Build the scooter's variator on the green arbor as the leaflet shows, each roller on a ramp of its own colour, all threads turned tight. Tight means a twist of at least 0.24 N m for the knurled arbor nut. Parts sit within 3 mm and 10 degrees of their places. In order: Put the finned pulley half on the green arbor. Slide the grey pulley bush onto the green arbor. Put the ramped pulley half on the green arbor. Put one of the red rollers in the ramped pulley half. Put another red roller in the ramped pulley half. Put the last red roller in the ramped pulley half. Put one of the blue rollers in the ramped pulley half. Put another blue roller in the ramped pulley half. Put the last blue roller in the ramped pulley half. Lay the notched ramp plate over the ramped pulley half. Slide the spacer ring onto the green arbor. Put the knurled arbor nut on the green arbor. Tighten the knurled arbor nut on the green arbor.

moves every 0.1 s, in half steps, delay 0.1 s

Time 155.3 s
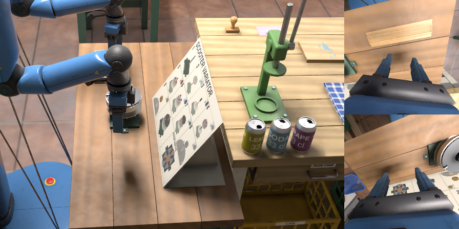C541 R473755528500600500501500600070e397719529 L460773647500600500525500597052e381719635

hold
hold
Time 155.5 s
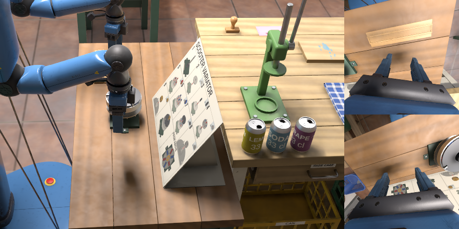C541 R473755528500600500501500600070e397719529 L460773647500600500525500597052e381719635

done
